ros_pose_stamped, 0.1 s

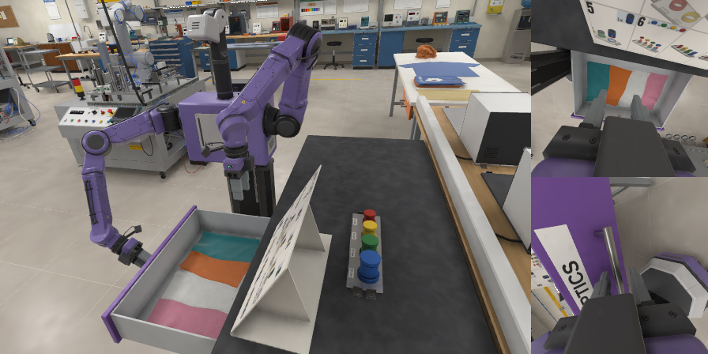R 463 -195 681, 1 82 -57, 0 -57 -82, 36. L 402 169 1011, 0 0 -100, 100 0 0, 45. Base. Camera 1127 487 1502, -82 -27 -50, -27 96 -7
right_pose: {position: {x: 0.4629, y: -0.1949, z: 0.6812}, orientation: {x: -0.887, y: 0.003, z: -0.002, w: 0.461}}
right_gripper: {position: 0.0360}
left_pose: {position: {x: 0.4015, y: 0.1690, z: 1.0107}, orientation: {x: -0.708, y: -0.706, z: 0.001, w: 0.001}}
left_gripper: {position: 0.0450}
base: {forward: 0.0000, left: 0.0000, turn_left: 0.000}

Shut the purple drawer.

right_pose: {position: {x: 0.4628, y: -0.1948, z: 0.6813}, orientation: {x: -0.887, y: 0.003, z: -0.002, w: 0.461}}
right_gripper: {position: 0.0000}
base: {forward: -0.0001, left: 0.0000, turn_left: 0.001}
